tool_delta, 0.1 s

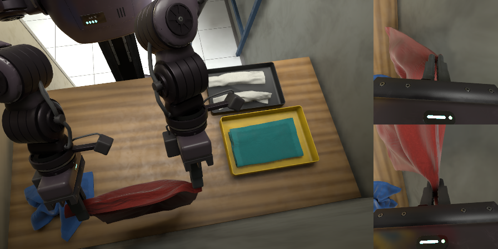R -186 535 4, 16 76 -62, 19 -65 -74, 7. L 36 497 62, 16 76 -63, 20 -65 -74, 4. Base. Camera 1012, 3 94 33, 100 -3 0

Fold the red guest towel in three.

R500500500500500500493 L500500500500500500496 B500500500
